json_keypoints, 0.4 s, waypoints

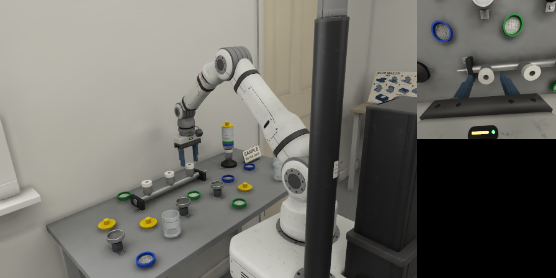R 673 -6 104, 0 0 -100, -14 99 0, 62. Base. Camera -382 613 585, 78 -54 -30, -58 -81 -6
{"arm": {"points": [672.8, -5.7, 223.9, 678.8, -46.4, 104.1, 667.1, 34.3, 103.8]}, "base": [0.0, 0.0, 0.000]}

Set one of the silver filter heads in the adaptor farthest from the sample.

{"arm": {"points": [552.1, 90.6, 240.2, 558.9, 44.0, 120.3, 545.4, 136.5, 120.0]}}
